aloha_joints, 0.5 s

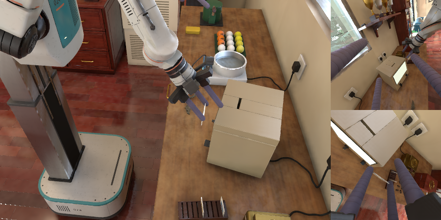R joints 152 -15 -9 124 139 -14 -26, 640 -278 286, 62 -11 -78, 77 -12 63, 59. L joints 143 59 37 128 94 -17 13, 587 58 495, 52 -85 -7, -85 -51 -12, 116. Torso joints 821. Camera 567 -869 867, -7 70 -71, 99 10 0
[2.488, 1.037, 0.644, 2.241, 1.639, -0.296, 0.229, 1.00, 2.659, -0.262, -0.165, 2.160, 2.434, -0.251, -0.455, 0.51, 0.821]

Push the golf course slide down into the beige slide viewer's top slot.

[2.488, 1.037, 0.645, 2.242, 1.642, -0.296, 0.226, 1.00, 2.620, -0.243, 0.034, 1.901, 2.340, 0.143, -0.421, 0.48, 0.821]
